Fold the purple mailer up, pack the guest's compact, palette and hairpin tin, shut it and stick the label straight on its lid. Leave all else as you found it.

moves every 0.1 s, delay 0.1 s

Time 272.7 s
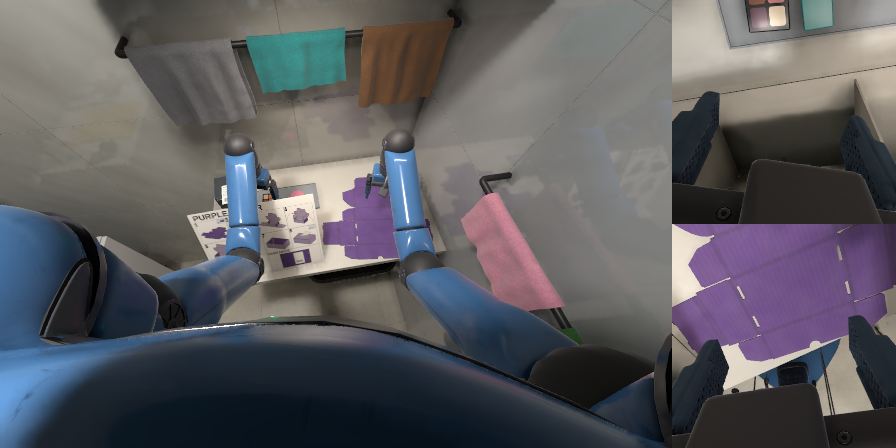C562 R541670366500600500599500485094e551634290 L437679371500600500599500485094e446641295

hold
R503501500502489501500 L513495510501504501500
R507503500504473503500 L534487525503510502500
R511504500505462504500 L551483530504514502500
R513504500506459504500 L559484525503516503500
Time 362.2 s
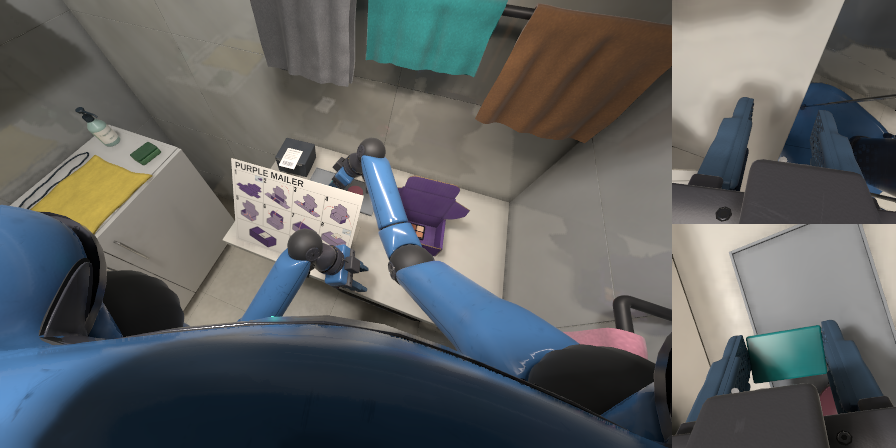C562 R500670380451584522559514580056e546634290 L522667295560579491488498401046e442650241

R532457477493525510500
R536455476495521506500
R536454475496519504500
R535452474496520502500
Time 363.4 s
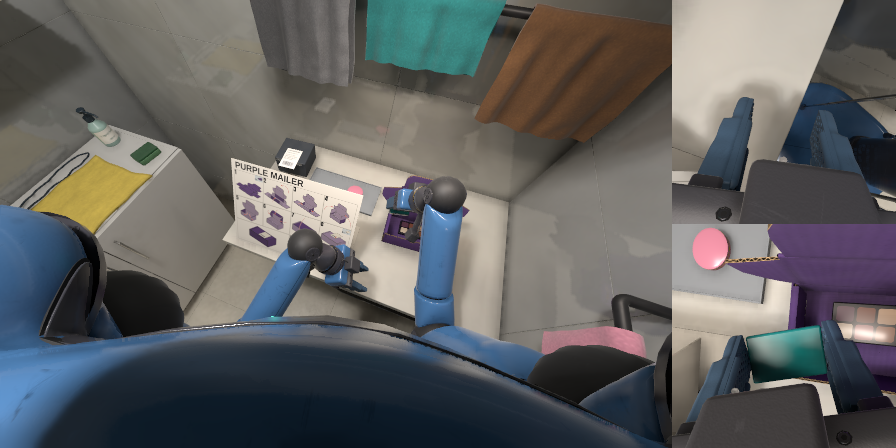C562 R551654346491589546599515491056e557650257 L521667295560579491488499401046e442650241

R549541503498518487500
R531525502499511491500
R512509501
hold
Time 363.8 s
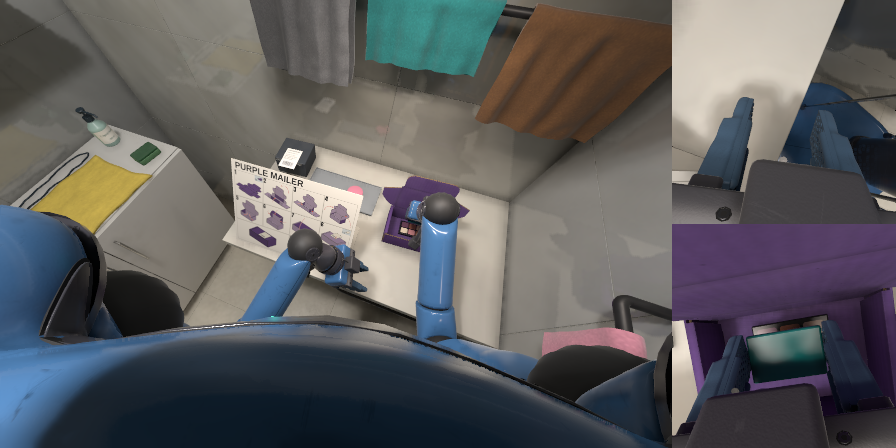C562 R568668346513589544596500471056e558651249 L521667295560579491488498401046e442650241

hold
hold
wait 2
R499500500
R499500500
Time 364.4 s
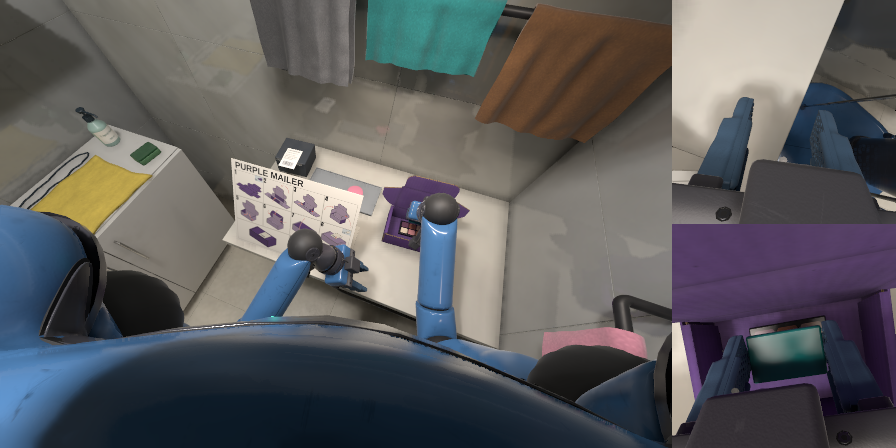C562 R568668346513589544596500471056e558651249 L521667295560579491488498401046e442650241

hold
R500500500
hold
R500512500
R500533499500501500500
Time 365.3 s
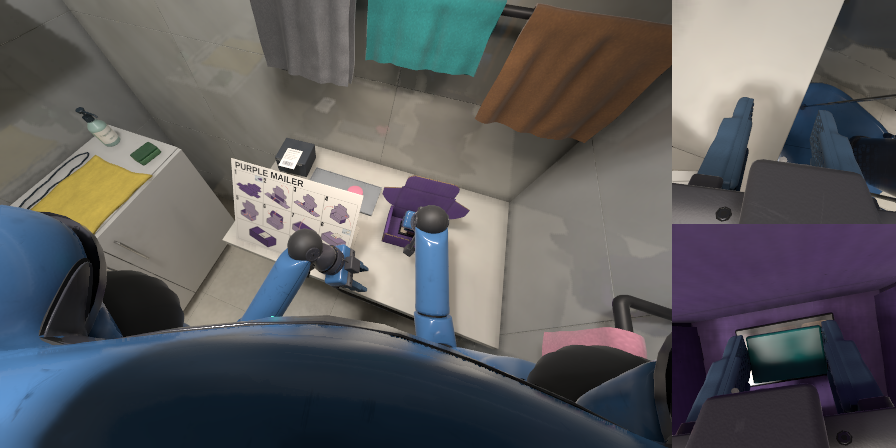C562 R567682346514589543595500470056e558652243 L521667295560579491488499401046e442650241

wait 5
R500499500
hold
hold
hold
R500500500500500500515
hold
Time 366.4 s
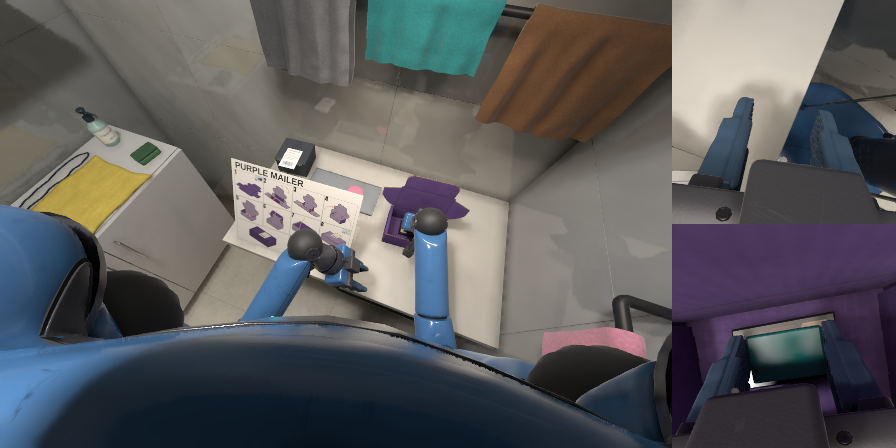C562 R568683346514589543595500470056e558652243 L521667295560579491488499401046e442650241

hold
hold
hold
hold
R501487500
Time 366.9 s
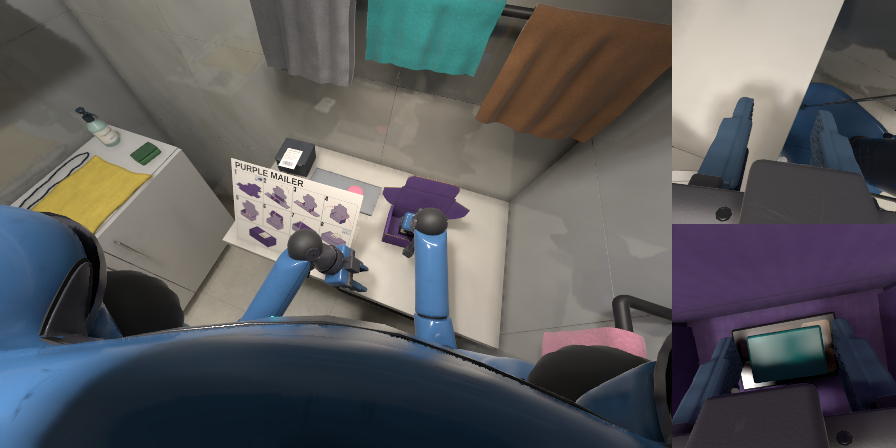C562 R568683346514589543595500470071e558652243 L521667295560579491488499401046e442650241

R503465500
R499450498501498499500
R489446496502494496500
R479446494503489492500
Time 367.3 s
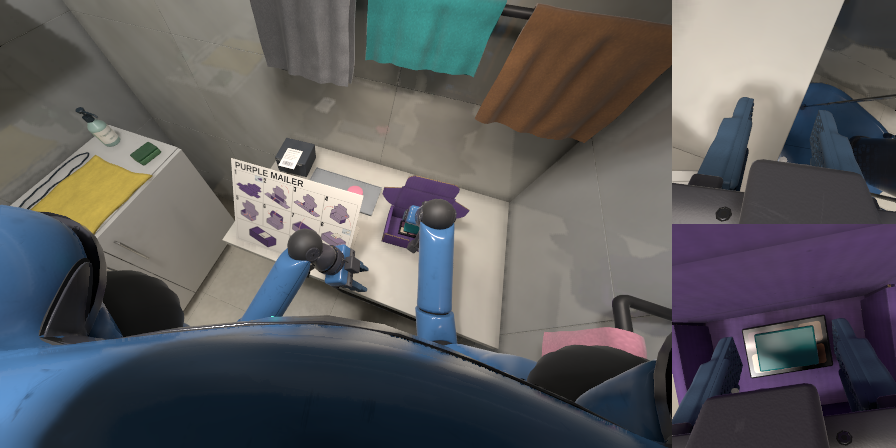C562 R568670345514589544596500471071e558651247 L521667295560579491488498401046e442650241

R472446494504485489500
R468446497504482488500
R467444503505479487500
R466447516504474487500
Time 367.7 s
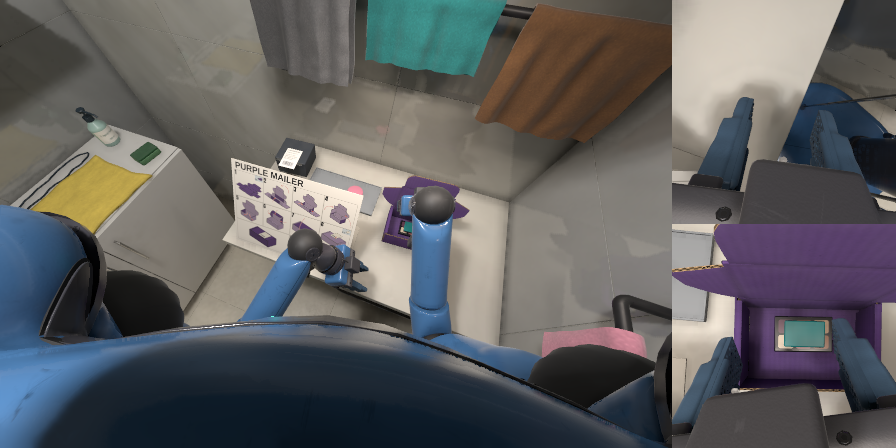C562 R557646343516584552599486492071e556650254 L521667295560579491488499401046e442650241

R464454533501468487500
R465476546497466489500
R467506551490466492500
R471528550485467494500
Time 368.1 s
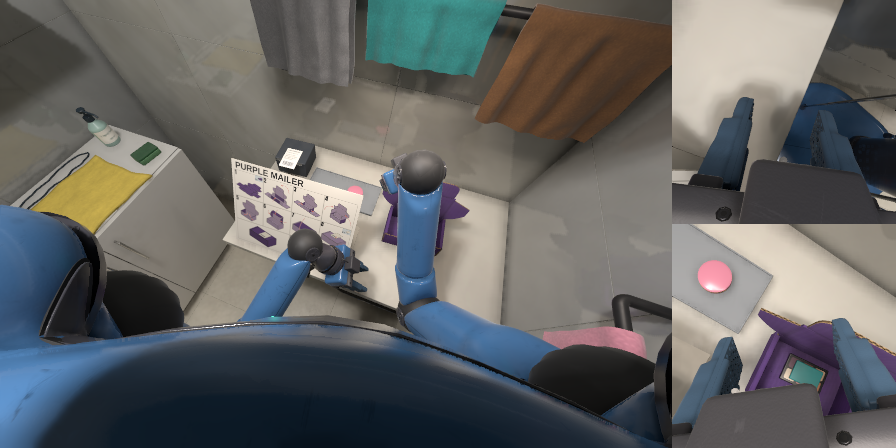C562 R540629359503582558585468541071e549641278 L522667295560579491488499401046e442650241

R476536546482468494500
R480535540481471495500
R483531534483474496500
R486528530485477497500
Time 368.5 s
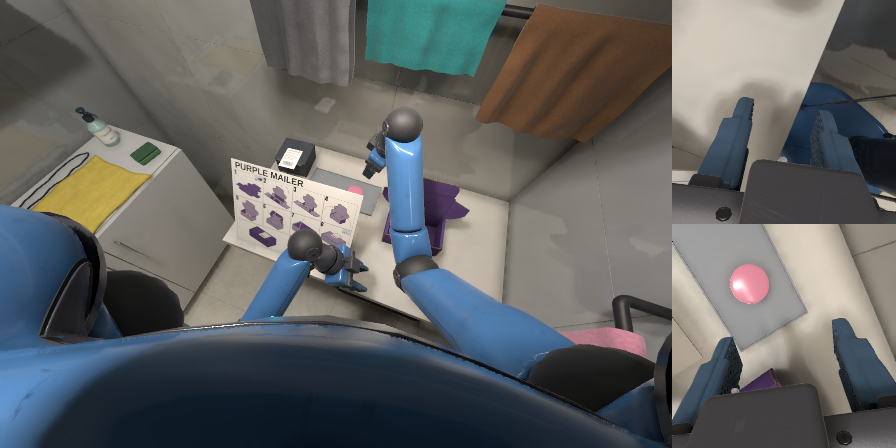C562 R529643378490594531554479581071e547630296 L521667295560579491488499401046e442650241

R487536523487477499500
R487550514488477502500
R488559501491479505500
R491561488496483508500
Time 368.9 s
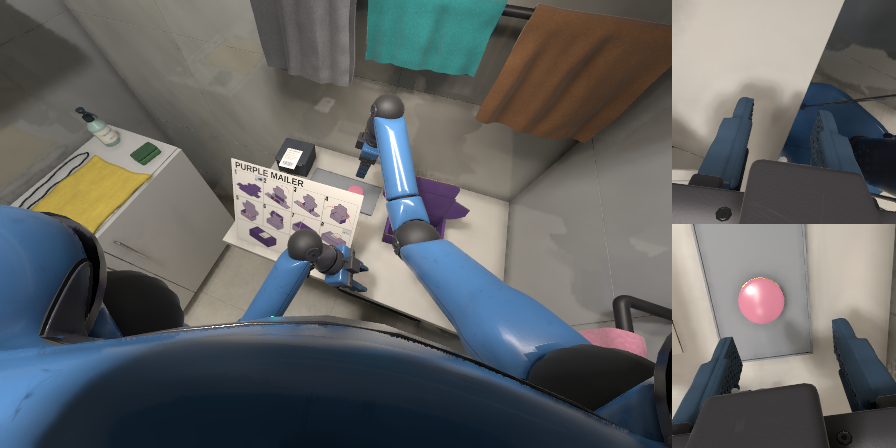C562 R523660386483598507522497598071e546620305 L522667295560579491488499401046e442650241

R494548484499489508500
R498524489500495505500
hold
hold
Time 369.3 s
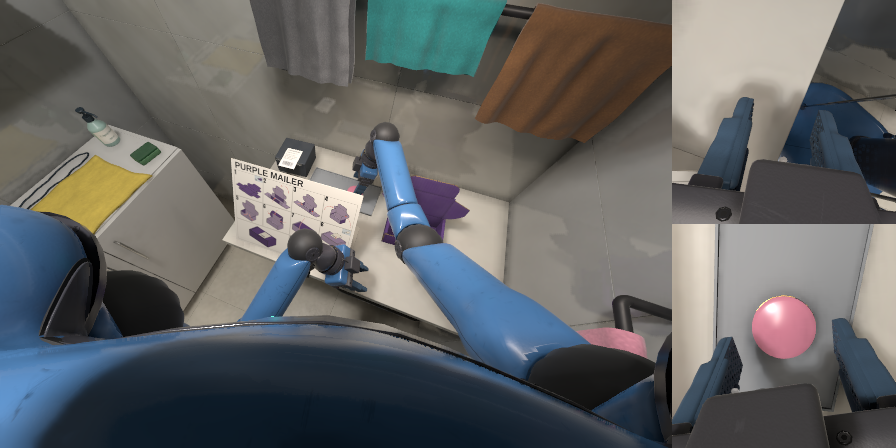C562 R520676382474597502507500600071e548624302 L521667295560579491488498401046e442650241

R500501500
R498507500500501499503
R495517500
R494522500500500500500
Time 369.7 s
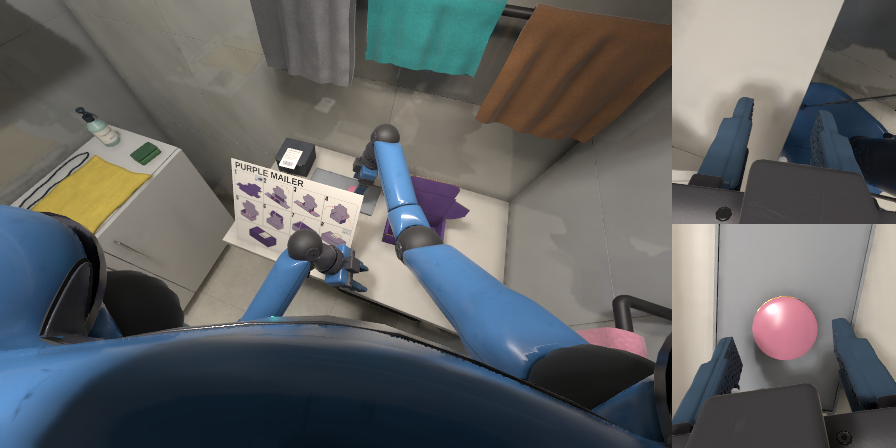C562 R520678382475597502508500600071e547624301 L521667295560579491488498401046e442650241

R495520500
R498513501
R499505500
R500501500
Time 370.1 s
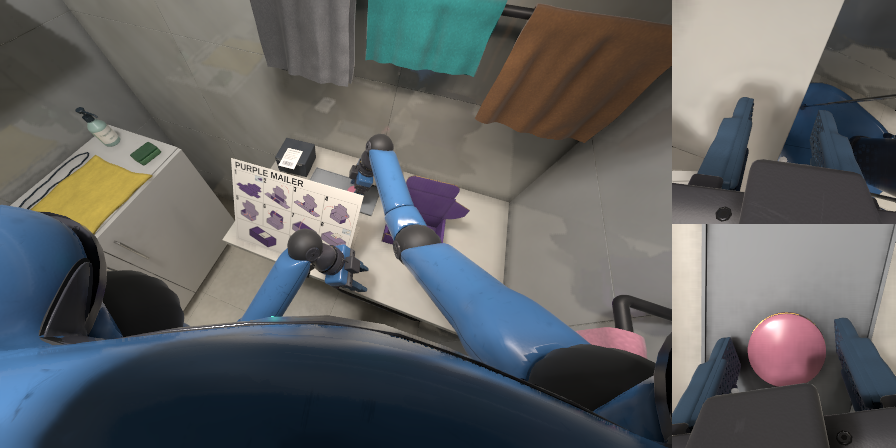C562 R518686382474597502508500600074e547624302 L521667295560579491488499401046e442650241

hold
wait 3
R500499500500500500496
hold
hold
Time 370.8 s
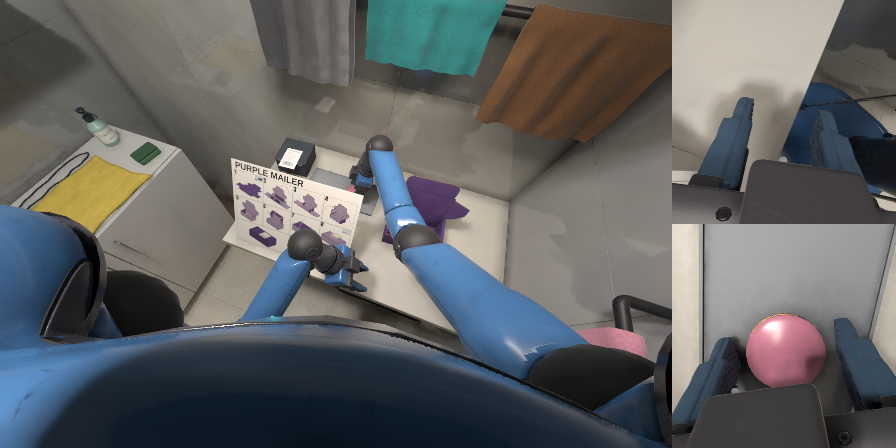C562 R518686382474597502508500600074e547624302 L521667295560579491488498401046e442650241

hold
R500500500500500500496
hold
R500500500500500500496
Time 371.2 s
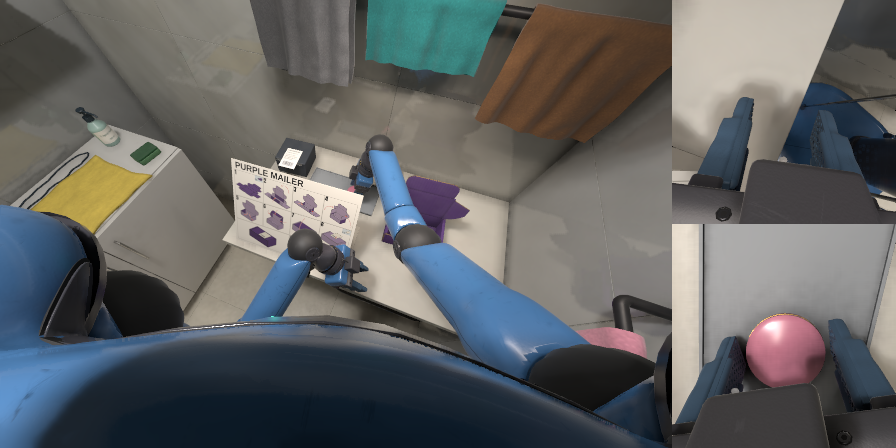C562 R518686382474597502508500600066e547624302 L521667295560579491488499401046e442650241

hold
R500499500500500500496
hold
R500500499500500500496
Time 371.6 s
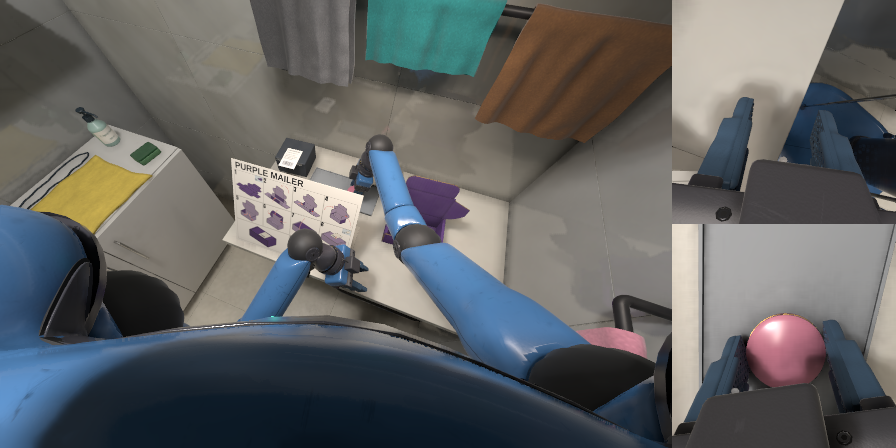C562 R518686382474597502508500600058e547623302 L521667295560579491488498401046e442650241

R500500499
R500500500500500500496
R500500500
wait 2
R504481499
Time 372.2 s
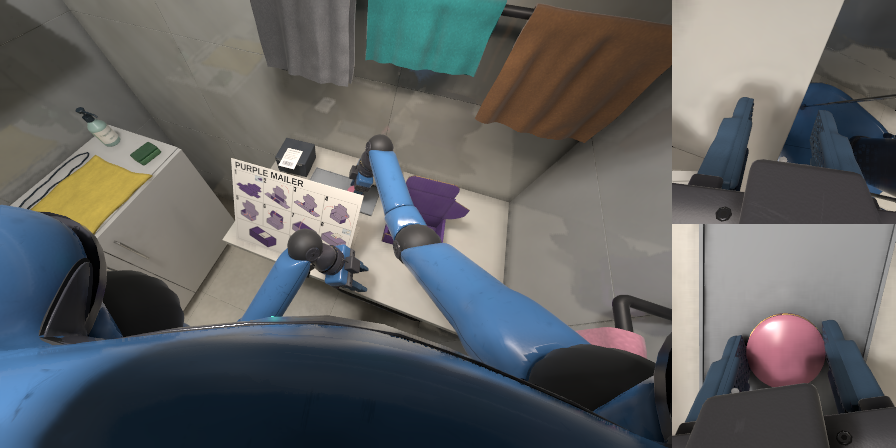C562 R518686382474597502508500600057e547624302 L521667295560579491488499401046e442650241

R507461500500501500500
R504447509499506498500
R499441517499512497500
R496440507501520501500
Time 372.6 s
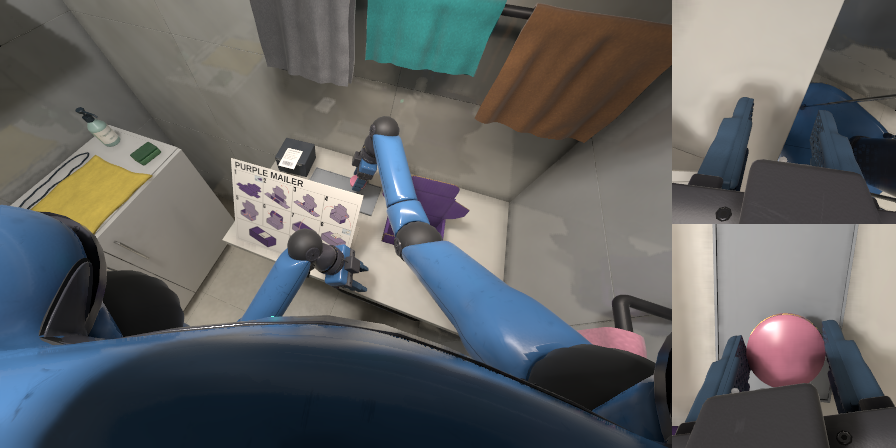C562 R520665386477597504517500598057e546620306 L521667295560579491488499401046e442650241

R496444490503526506500
R500454475503530510500
R504464464503531514500
R510471458503532516500
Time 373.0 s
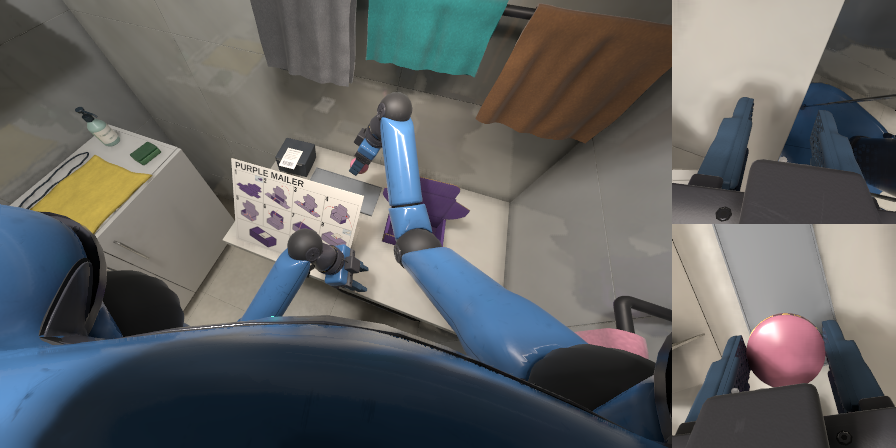C562 R519646379471594518552500585057e548626300 L522667295560579491488498401046e442650241

R520474454503534517500
R529481451502535516500
R536496448500534512500
R540514450497533506500
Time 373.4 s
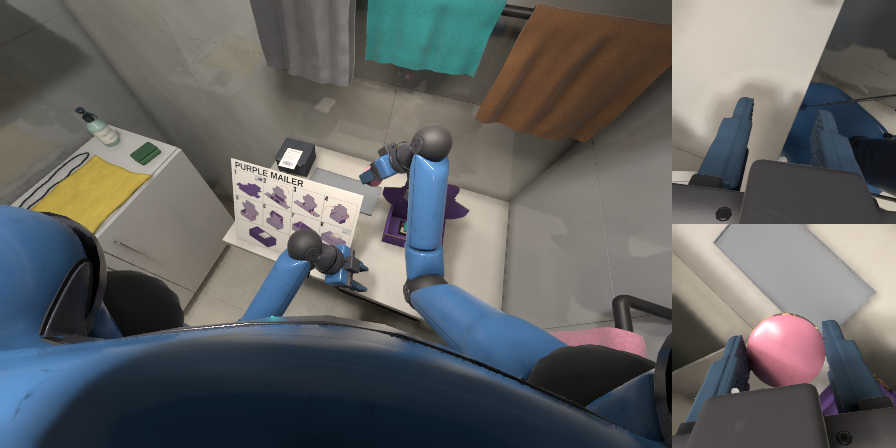C562 R529636359465585540586513549057e554640281 L521667295560579491488498401046e442650241

R542532457493532500500
R544544468490530495500
R547549483487528493500
R549549497485526492500
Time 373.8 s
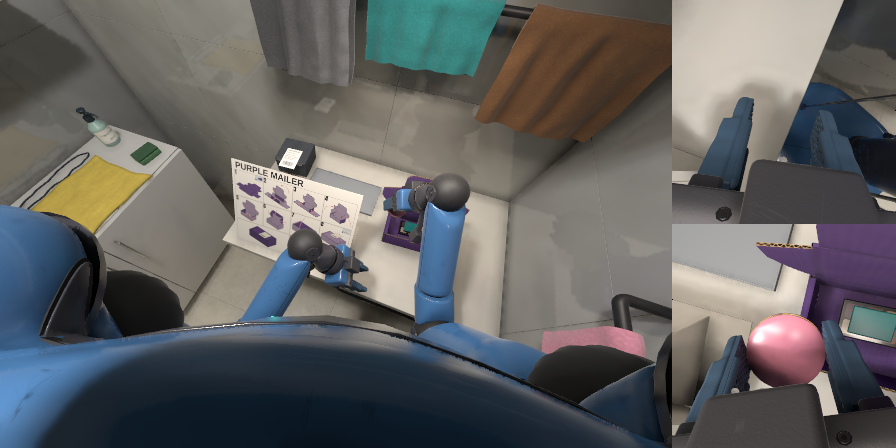C562 R548650343486589542599514504057e557649259 L521667295560579491488499401046e442650241

R550547506485524491500
R543539508488519492500
R523521505493510495500
R507505501
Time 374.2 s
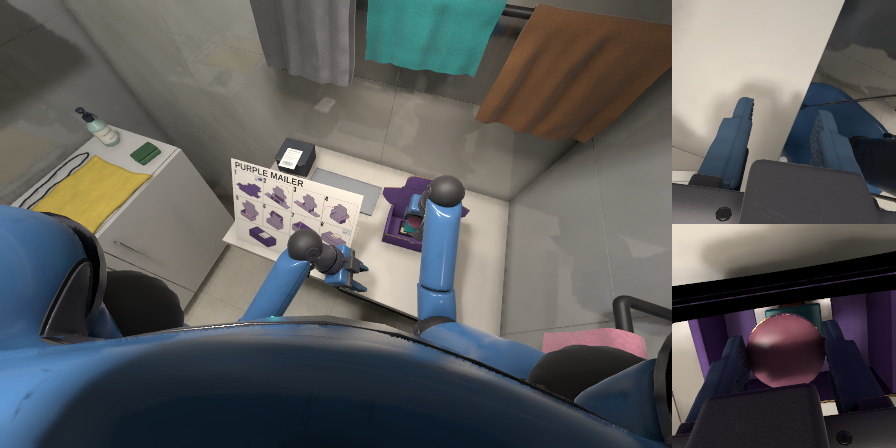C562 R567668344506597525596501471057e559649258 L521667295560579491488498401046e442650240

hold
hold
hold
hold
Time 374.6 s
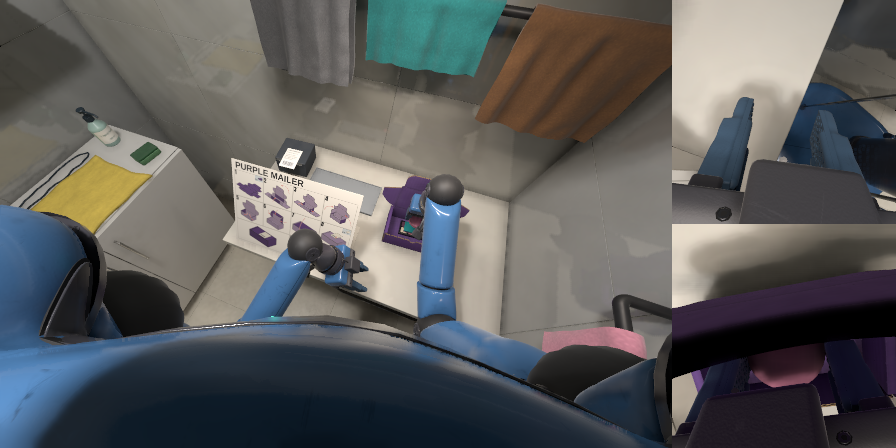C562 R567668345508597524595500470057e559649260 L522667295560579491488499401046e442650241

R500501501
hold
R500500500
hold
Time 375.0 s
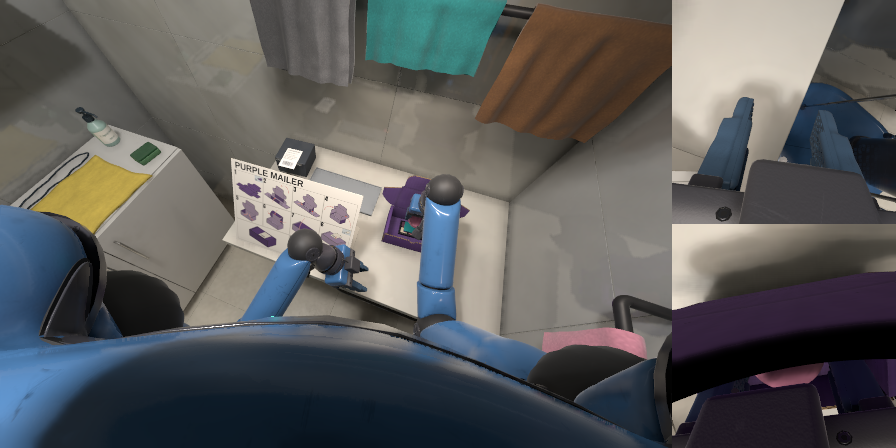C562 R567669345508597524596500470057e559649260 L521667295560579491488498401046e442650241

hold
R500518500
R500535500
R500531499
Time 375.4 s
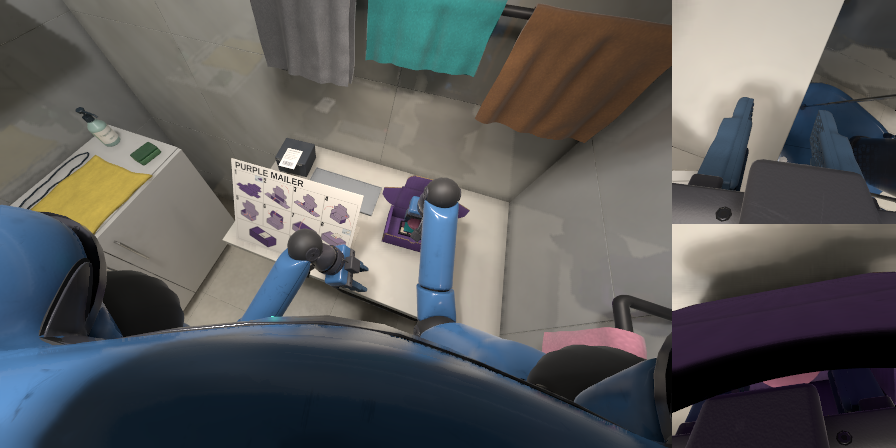C562 R567676345508597524595500470057e559650257 L521667295560579491488498401046e442650241

R499518499
R499507500
R500502499
hold
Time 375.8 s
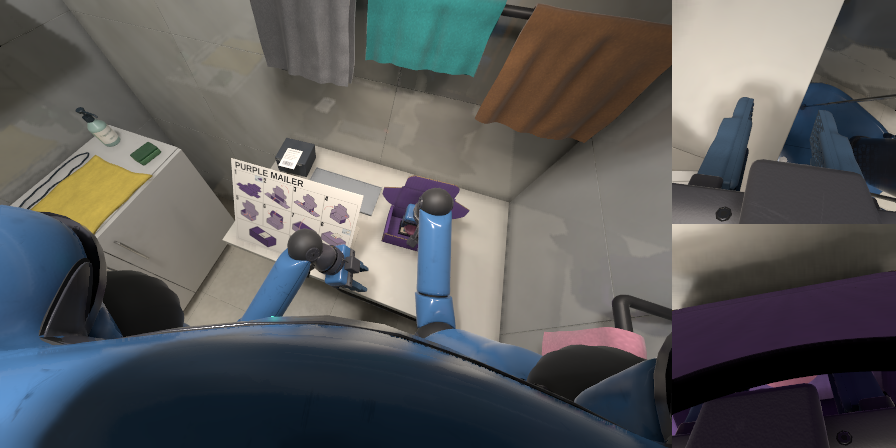C562 R567681345508597524596500470057e559650255 L521667295560579491488499401046e442650241

hold
R500500500500500500515
hold
hold
hold
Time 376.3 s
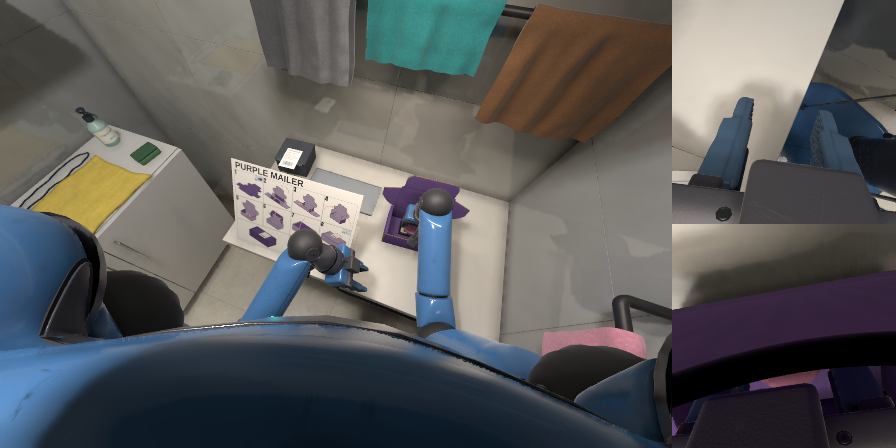C562 R567681345508597524596500470071e559650255 L521667295560579491488499401046e442650241

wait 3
R500499500
R500494501
R497477503
R495462502501499500500
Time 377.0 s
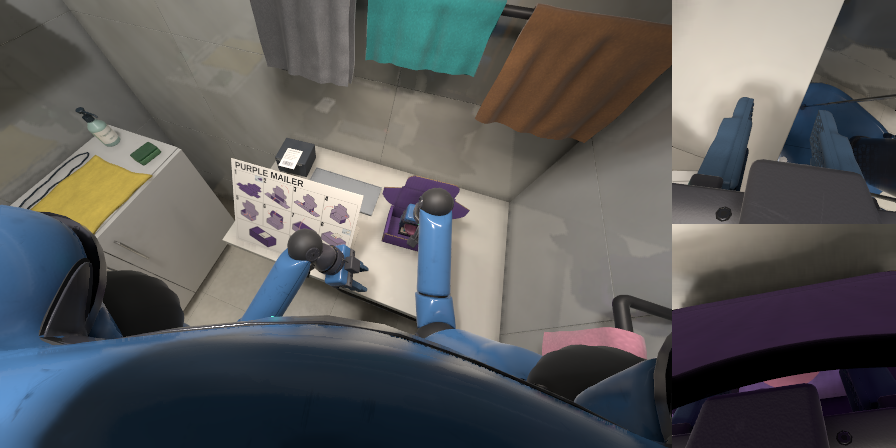C562 R567679345508597524596500470072e559650257 L521667295560579491488499401046e442650241

R504464492502489500500
R515476480504477500500
R522486476505470500500
R525492478506467500500
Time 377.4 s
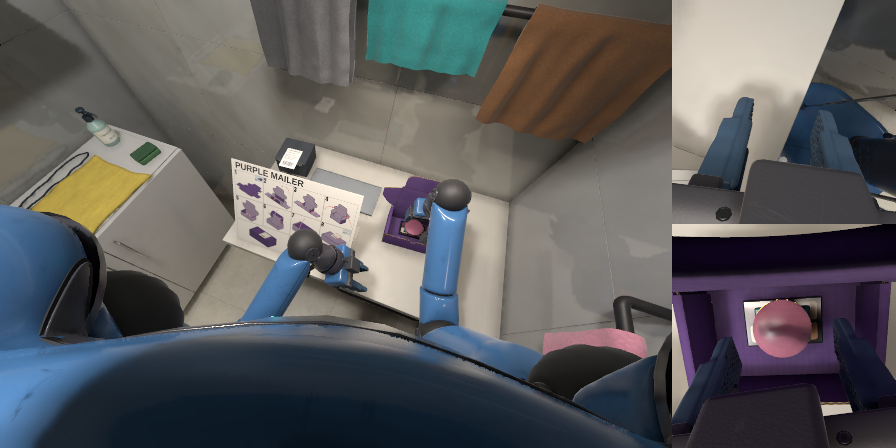C562 R569666341503596529599501487072e560650255 L522667295560579491488498401046e442650240

R526501485506466501500
R523509492506469501500
R514508497504481501500
R505503499501493500500
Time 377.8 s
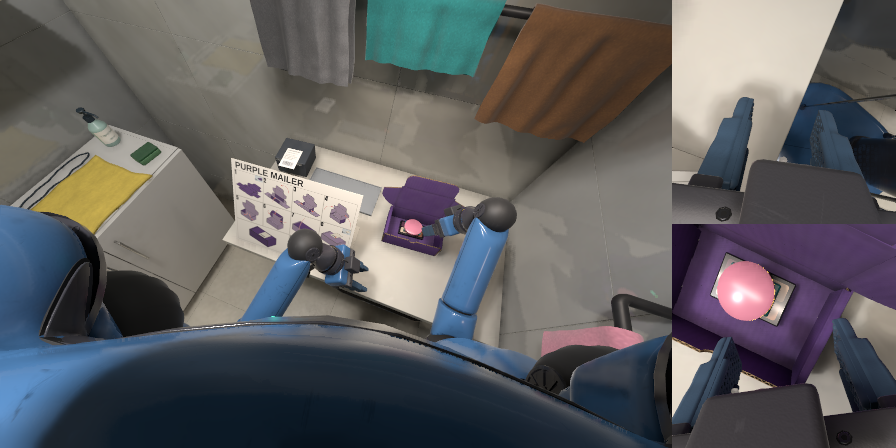C562 R580666335485592535593501536072e562651249 L521667295560579491488499401046e442650241

hold
hold
hold
hold
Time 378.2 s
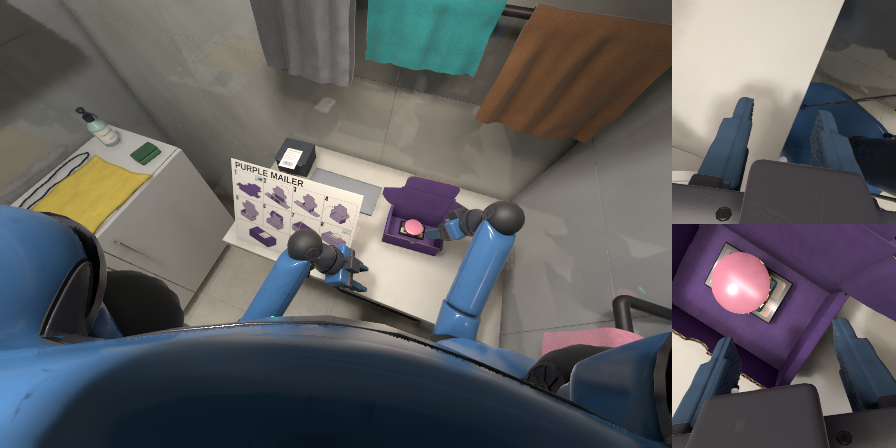C562 R581667334483592535591501542072e563651249 L521667295560579491488499401046e442650241

R500498500 L500498500
R500493500e500493500 L500493500e500493500
R500485500e500485499 L500486500e500485500
R500479500e500480500 L500479500e500480500
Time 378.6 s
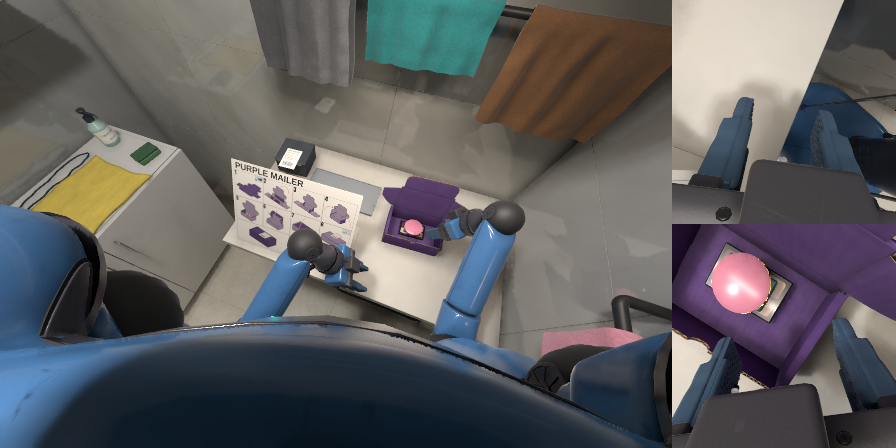C562 R581667334483592535591501541072e563650249 L521666295560579491488498401046e442649241

R499475500e501479502 L500475499e501480502
R500475500e501479502 L500475500e501480502
R500478500e500479500 L500478500e500480501
R500479500e500480500 L500479500e500480500
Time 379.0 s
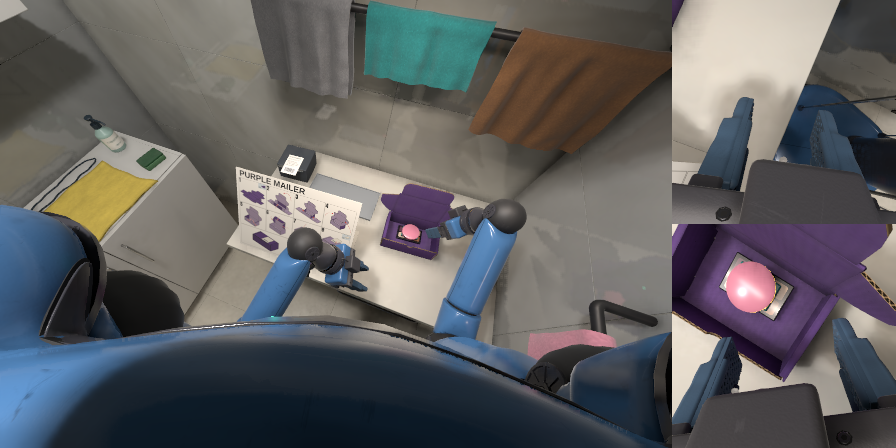C562 R581665334483592535591501541072e563651250 L521665295560579491488499401046e443651242

R500480500e500480500 L500479500e500480500
R500481500e500480499 L500480500e500480500
R500481500e500480499 L500481500e500480499
R500480500e500480499 L500481500e500480500
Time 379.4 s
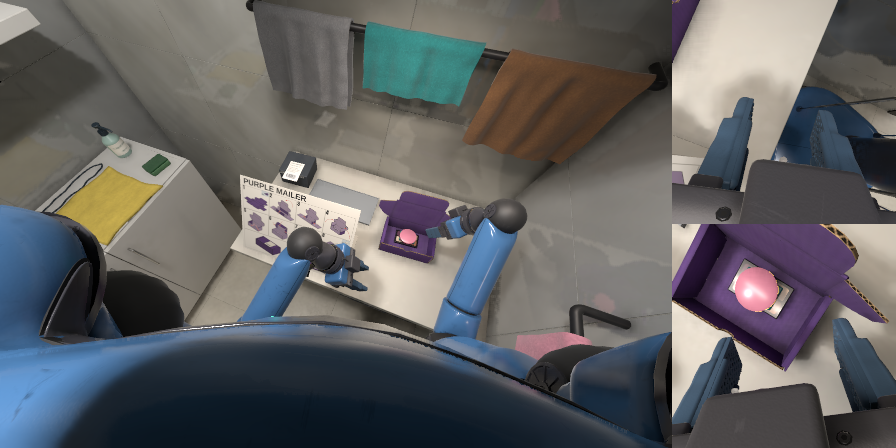C562 R581665334483592535591501541072e563650250 L521665295560579491488499401046e443649241

R500480500e500480499 L500480500e500480500
R500483500e499480498 L500482500e499480499
R500489500e498483496 L500489500e498482497
L500496499
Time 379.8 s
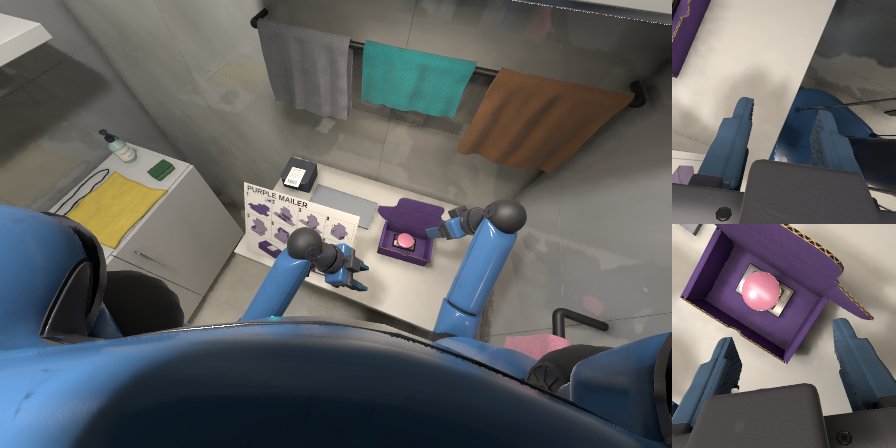C562 R581666334483592535591501541072e563651250 L521665295560579491488499401046e442651241

hold
R500499500
R500498500 L500499501
hold
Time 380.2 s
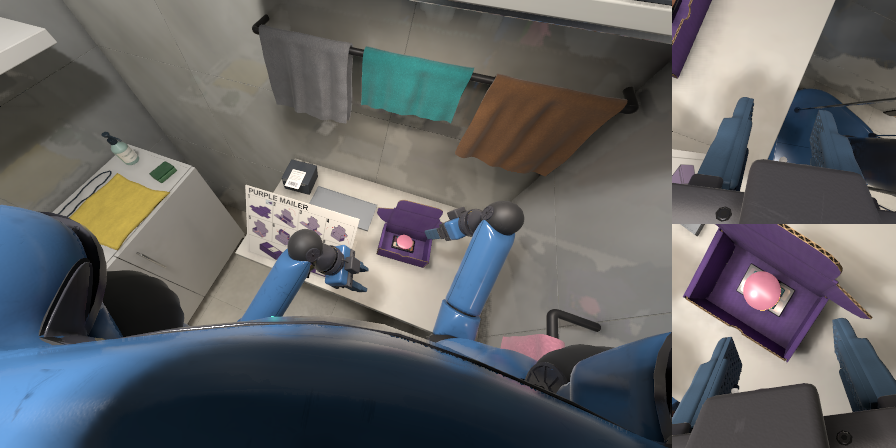C562 R581667334483592535591501541072e563651249 L521667295560579491488499401046e442650241

R505500503500496500474 L503499506501500501500
R520503513500482498500 L513497526503502506500
R534508523500470496500 L523495545504503510500
R538514531499466497500 L529493554504503511500
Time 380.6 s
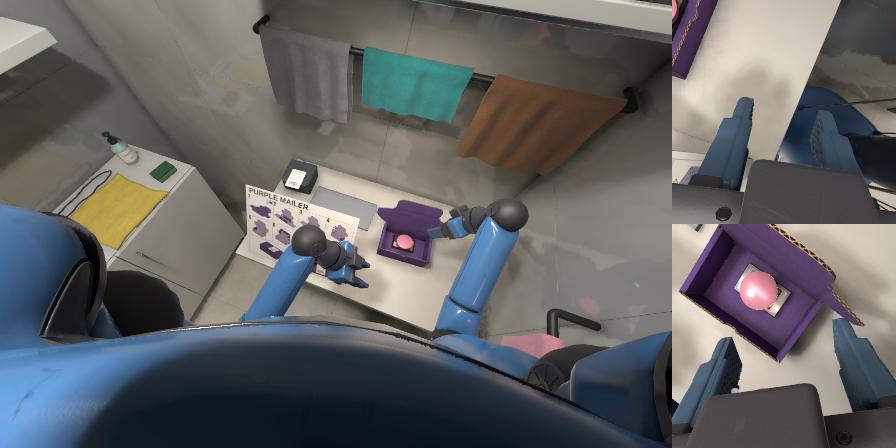C561 R585667337481592533585499552072e566650254 L524666300557582492487500401046e447651248

R535516534499467499500 L528492555505503510500
R529510534501469504500 L522491552504503509500
R525504531503473508500 L516490548503503508500
R517512520504480509500 L512493550502503506500
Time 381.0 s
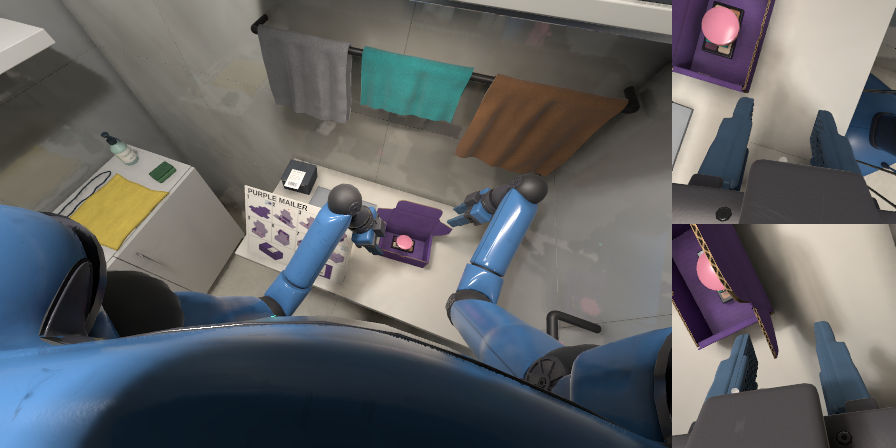C562 R600674352464591518545501589046e583638277 L535663325542590495481504402046e468647275

R509527508504487508500 L510498556502503503500
R502536501503494505500 L508506559500504498500
R498536499 L506515559498504494500
R497524499 L500530551496504491500
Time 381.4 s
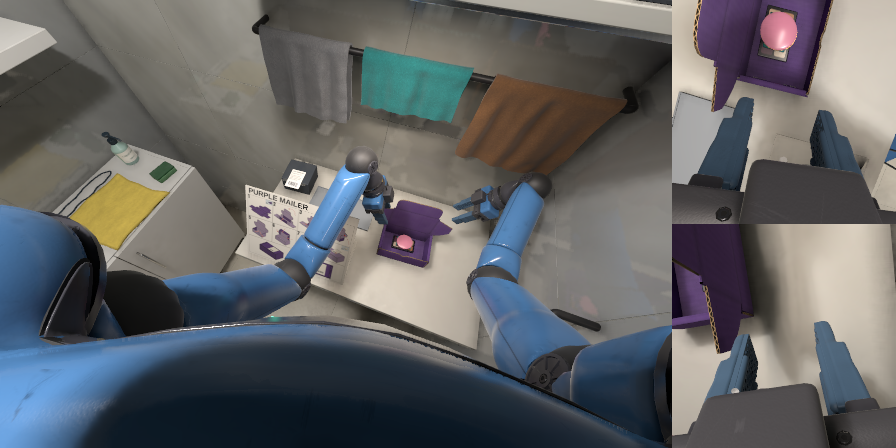C562 R604685356451586515529500596046e588634281 L540664351540591493475503403046e476638295

L494543541494504489500
R499500499 L502549520495502491500
L518549497498501494500
L532539485
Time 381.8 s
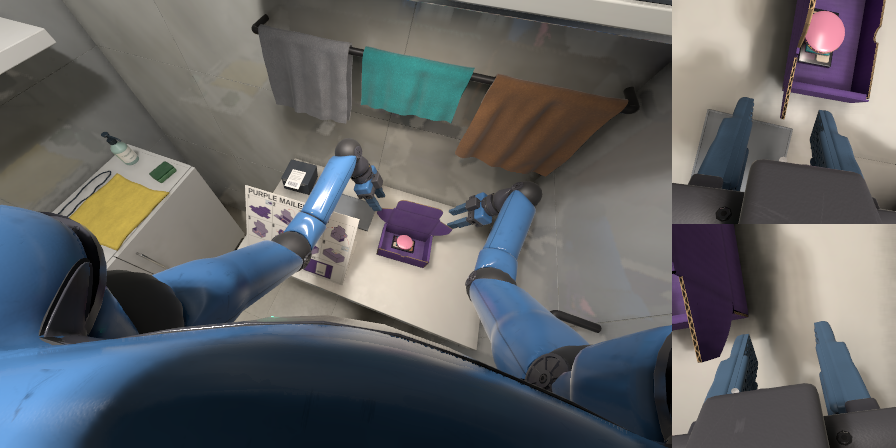C562 R604690356452586515530500595046e588635280 L541679364550585484470499405046e476633302

L539523483
L528510489
L510504495
hold
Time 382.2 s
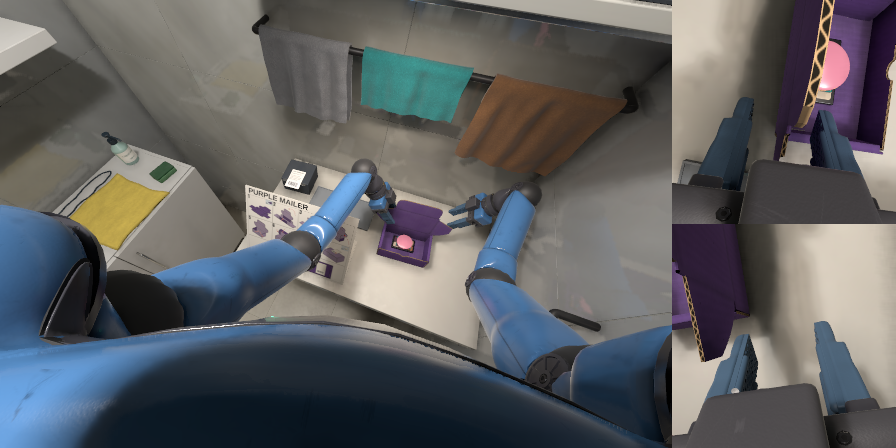C562 R603690356452586515530500595046e587635281 L554691359552584483470500405046e481631302

L498500500
hold
hold
hold
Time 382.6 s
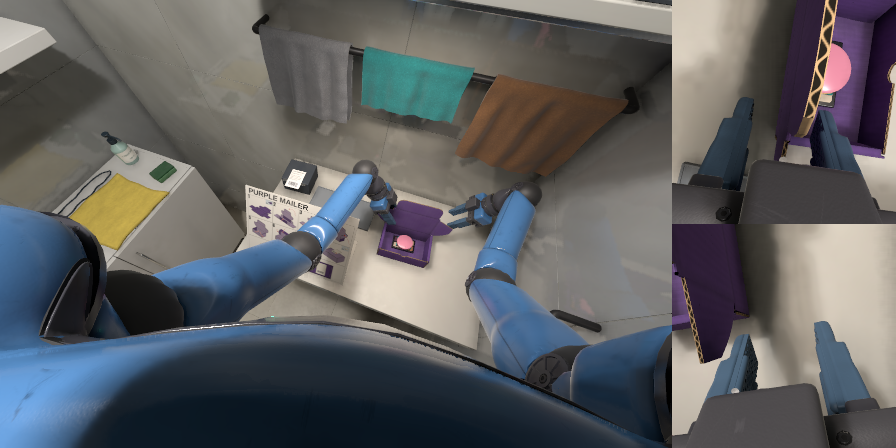C562 R604690356452586515530500595046e588635281 L554691359552584484470500405046e482632301

R501499499 L501500498
L500500498
hold
hold
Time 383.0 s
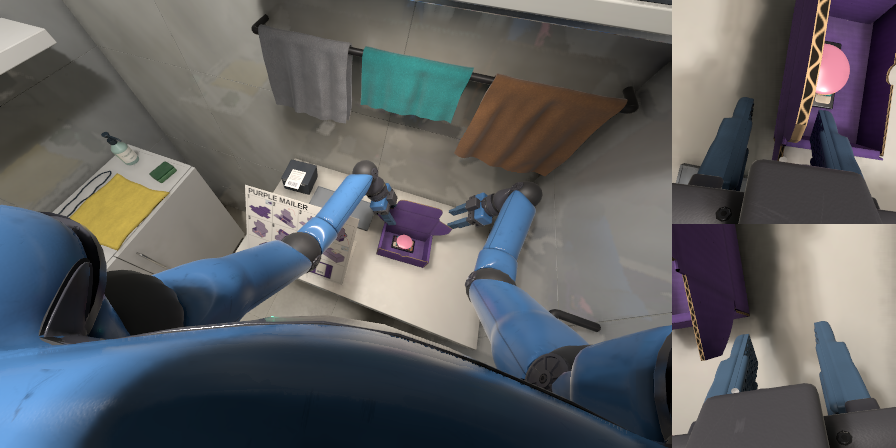C562 R604689356452586515530500595046e587635281 L554691359552584484470500405046e481632301

L499499500500500500460
L500499500500500500460
L500500500500500500460
hold
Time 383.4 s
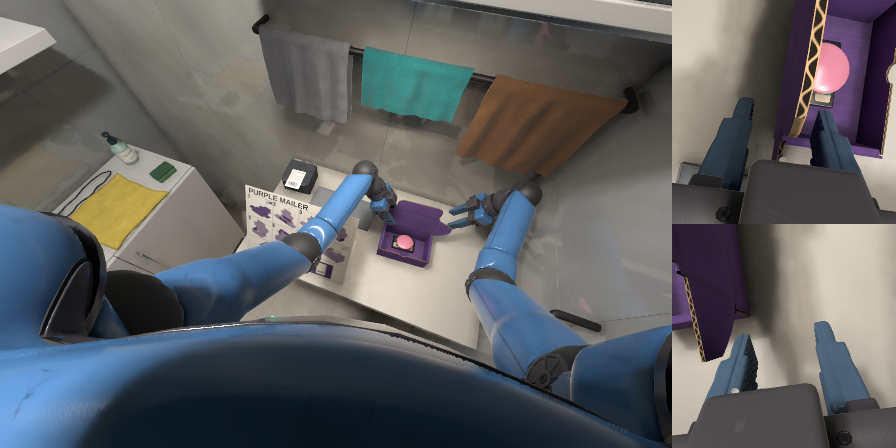C562 R604689356452586515530500595046e587635281 L554691359552584484470500405046e481632301

hold
L500499499500500500467
hold
R500499500
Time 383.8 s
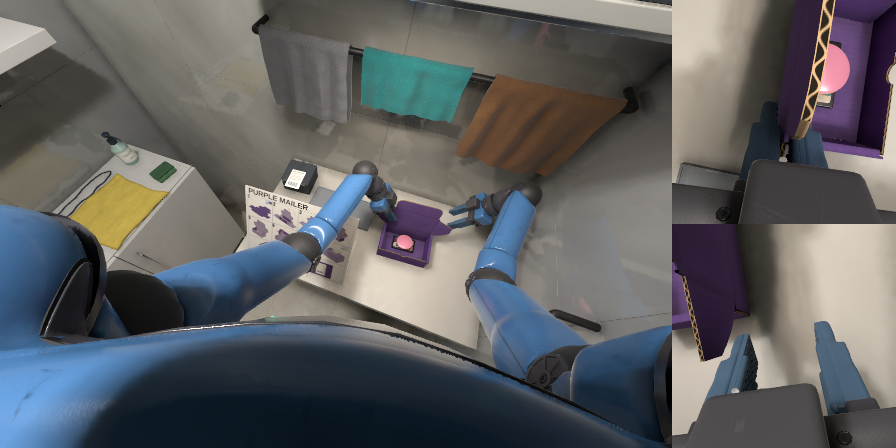C562 R604689356452586515530500595046e587635281 L554691358552584484470500405008e481632301

R499499499 L500500500
R498500495
R495500489
R493500482
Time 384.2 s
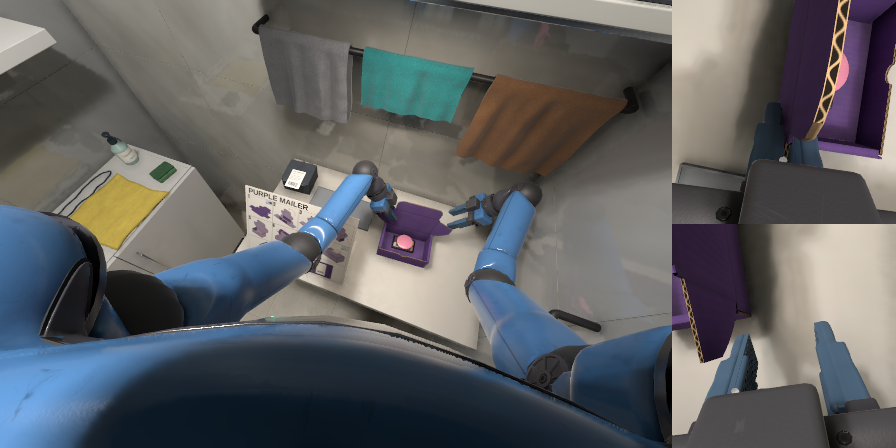C562 R603689355452586515530500595046e587636280 L554691358552584483470500405007e481632301

R490501479
R485502479
R479503484
R475503492499499500500
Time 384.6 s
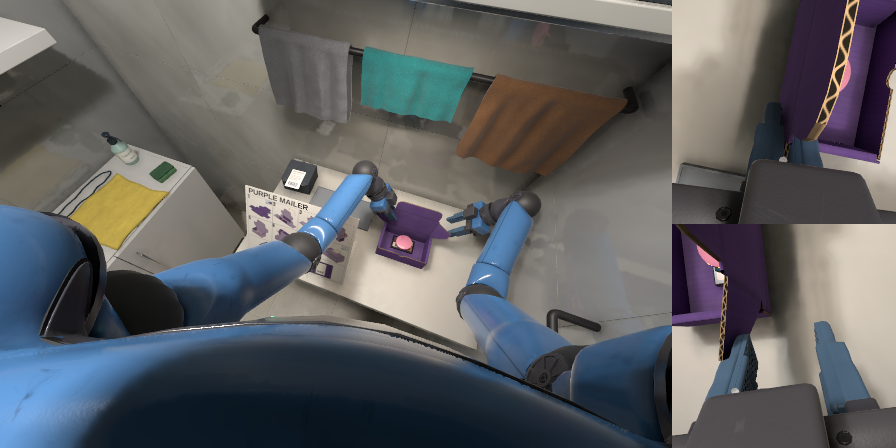C562 R599690347452586516530500595046e582641272 L554691359552584484470500405007e481632301

R474503499
R477502506
R481501510
R487500511
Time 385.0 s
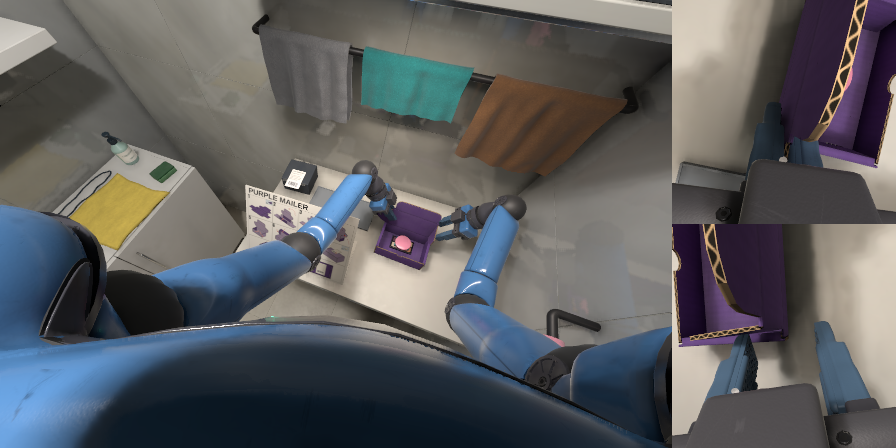C562 R589691345452587514529500596046e577644269 L554691359552584484470500405007e481632301

R493500509
R497500505
hold
hold
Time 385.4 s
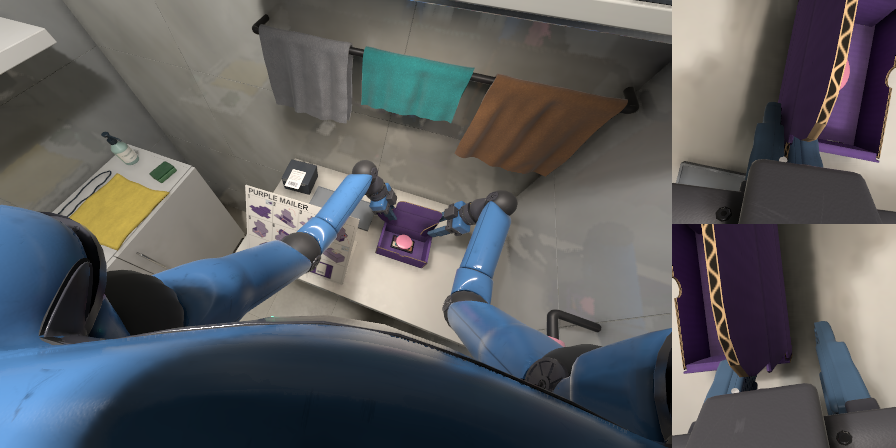C562 R586691348452587514529501596046e576644270 L554691359552584484470500405007e481632301

R503500498501501500460
R506500497501501500460
R503500498500500500460
R498500501
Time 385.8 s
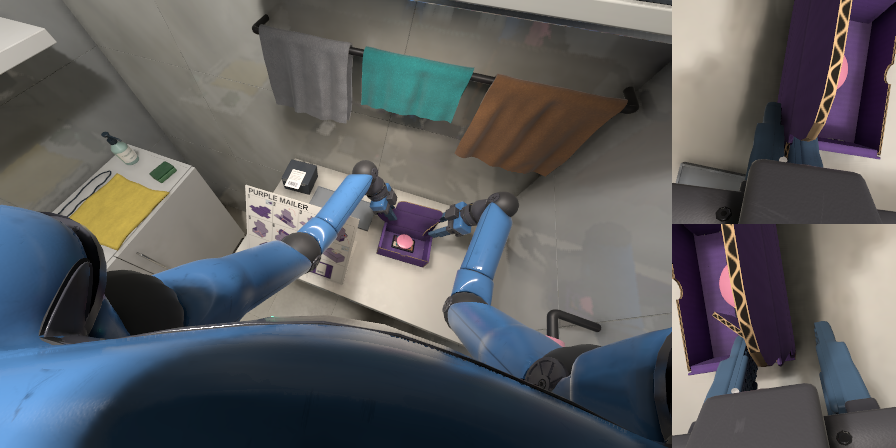C562 R587691348452587515530500595046e576644269 L554691359552584484470500405007e481632301

hold
R499500501500501500464
hold
hold
